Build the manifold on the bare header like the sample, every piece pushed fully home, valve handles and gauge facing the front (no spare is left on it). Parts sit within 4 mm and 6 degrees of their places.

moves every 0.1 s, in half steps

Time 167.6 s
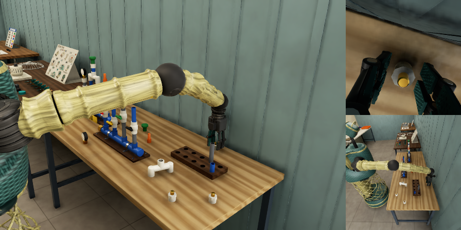C521 R557672597500600500567500425047e496565506

hold
hold
hold
R500498500500500500460
R500498500500500500460
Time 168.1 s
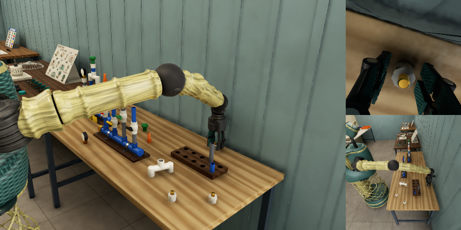C521 R557673598500600500567500426045e496565506

R498500501500500500460
R498500501500500500469
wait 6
R499500498
hold
hold
hold
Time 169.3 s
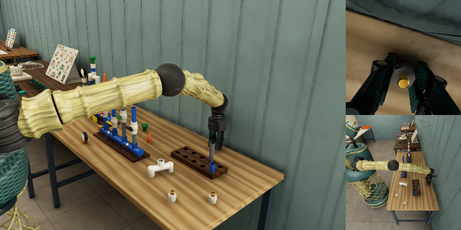C521 R557673597500600500567500426030e496565506

R497488502
R490472507
R470450520
R446434535
